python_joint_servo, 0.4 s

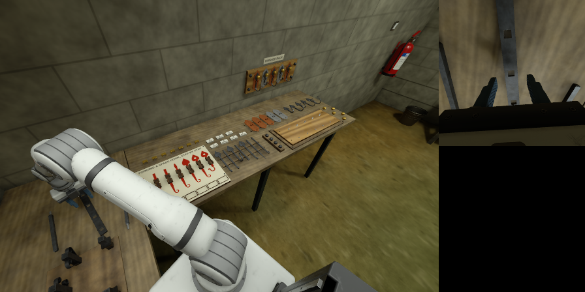R joints -19 58 72 0 50 20, 693 213 54, 0 0 -100, -1 -100 0, 51. Torso joints 539. Base. Camera -21 89 774, 48 -53 -70, -74 -67 0
arm.servo_j([-0.325, 1.018, 1.251, -0.004, 0.872, 0.341])
arm.gripper.move(0.051)
torso.move(0.539)
base.move(0.000, 0.000, 0.000)

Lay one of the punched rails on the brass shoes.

arm.servo_j([-0.327, 1.028, 1.252, -0.005, 0.860, 0.344])
